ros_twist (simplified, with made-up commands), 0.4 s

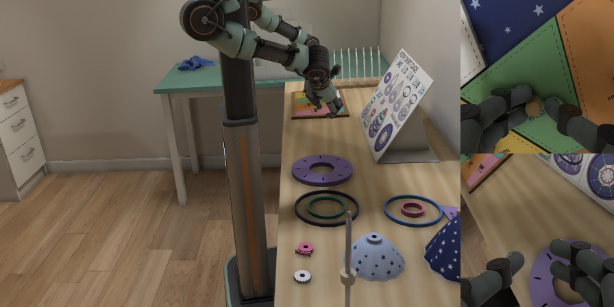R 141 -119 983, 25 59 -76, 66 -68 -31, 23, tips 0 -21 146, 12 19 147, -12 19 147. L 255 506 811, 4 2 -100, -70 -71 -4, 13, tips 0 15 145, 12 -14 147, -12 -16 147. Base. Camera -203 -1382 1469, 3 90 -43, 99 -8 -10

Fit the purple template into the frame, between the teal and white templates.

right_twist: {linear: {x: 0.010, y: -0.008, z: -0.006}, angular: {x: -0.03, y: -0.02, z: 0.00}}
right_gripper: {position: 0.023}
right_thumb: {thumb_x: 0.000, thumb_y: 0.000, thumb_z: 0.000}
right_index: {index_x: 0.000, index_y: 0.000, index_z: 0.000}
right_middle: {middle_x: 0.000, middle_y: 0.000, middle_z: 0.000}
left_twist: {linear: {x: 0.000, y: -0.001, z: 0.008}, angular: {x: 0.00, y: 0.00, z: 0.00}}
left_gripper: {position: 0.017}
left_thumb: {thumb_x: 0.000, thumb_y: 0.007, thumb_z: 0.000}
left_index: {index_x: 0.000, index_y: -0.001, index_z: -0.002}
left_middle: {middle_x: 0.000, middle_y: 0.001, middle_z: -0.002}
cmd_vel: {linear: {x: 0.000, y: 0.000}, angular: {z: 0.000}}
